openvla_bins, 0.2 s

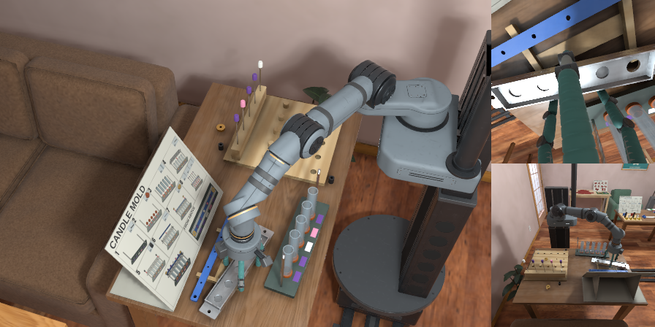R -11 302 1642, 0 63 77, 3 -77 63, 90. Base. Camera 1498, -1 -62 -78

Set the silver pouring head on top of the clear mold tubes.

128 128 128 128 128 128 126 128 128 128
